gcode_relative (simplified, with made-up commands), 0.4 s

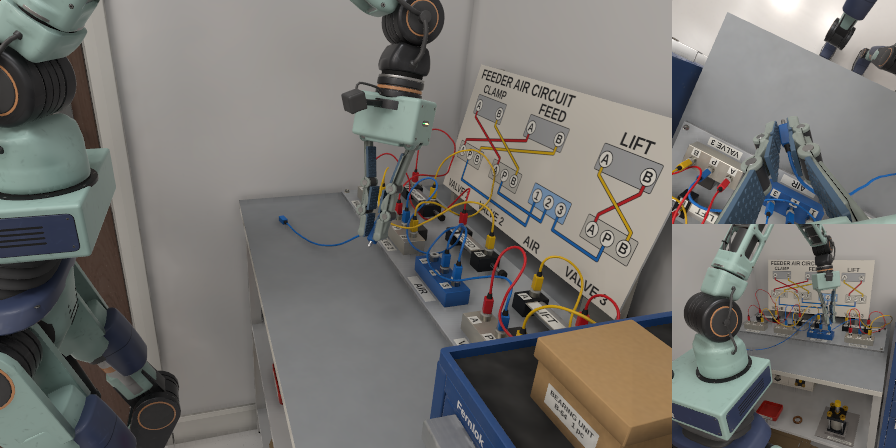R 496 -166 192, -19 -16 -97, -66 75 0, 12. Base. Camera 272 -794 504, 23 87 -43, 97 -25 2

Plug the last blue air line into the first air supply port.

G91 G1 X57.8 Y50.1 Z14.1 A12.2 B-14.1 C-17.6 S0.0
